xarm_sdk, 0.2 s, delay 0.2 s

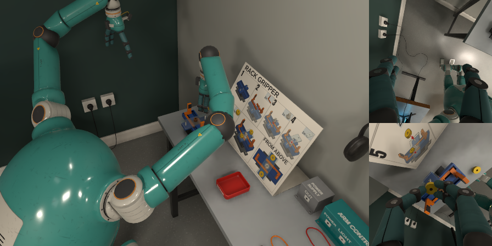R 604 -44 126, 0 1 -100, -91 -41 0, 13, tips 0 -16 145, 12 15 147, -12 13 146. L 491 359 270, 0 0 -100, 0 -100 0, 126, tips 0 75 145, 12 -74 147, -12 -74 147. Base. Camera -137 -699 946, 51 53 -68, 72 -69 0
right.set_servo_cartesian([603.5, -44.0, 126.0, 180.0, 0.4, -65.7])
right.set_gripper_position(89)
right.move_thumb(0.0, -16.4, 144.9)
right.move_index(11.5, 14.9, 146.7)
right.move_middle(-11.5, 12.9, 145.9)
left.set_servo_cartesian([491.1, 359.0, 269.8, 179.9, -0.2, 0.0])
left.set_gripper_position(850)
left.move_thumb(0.0, 75.1, 145.4)
left.move_index(11.5, -74.1, 146.5)
left.move_middle(-11.5, -74.1, 146.5)
base.move(0.0, 0.0, 0.0)

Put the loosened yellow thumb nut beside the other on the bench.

right.set_servo_cartesian([534.3, -98.2, 150.1, 179.8, 0.2, -84.8])
right.set_gripper_position(0)
right.move_thumb(0.0, -2.5, 139.0)
right.move_index(11.5, 2.6, 141.5)
right.move_middle(-11.5, 1.3, 141.2)
left.set_servo_cartesian([502.2, 299.6, 251.1, 179.7, 0.1, 10.9])
base.move(-0.3, -0.1, 0.0)
